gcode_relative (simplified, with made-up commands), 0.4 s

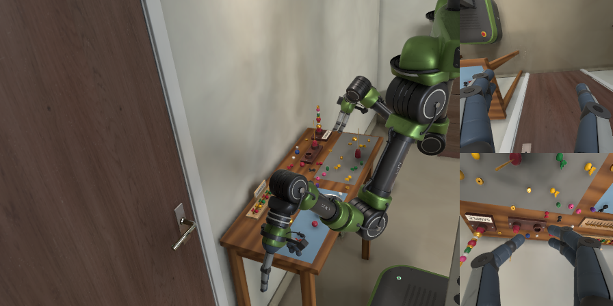R 468 -217 980, 37 12 -92, -30 95 0, 37, tips 0 -28 145, 12 26 147, -12 27 147. L 303 661 1036, 0 0 -100, 13 99 0, 126, tips 0 75 145, 12 -74 147, -12 -74 147. Base. Camera -116 1335 1880, 52 -68 -51, -83 -53 -15

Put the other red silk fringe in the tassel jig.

T1 G91 G1 X-69.2 Y-13.0 Z-47.0 A0.1 B-0.8 C-13.6 S37.3
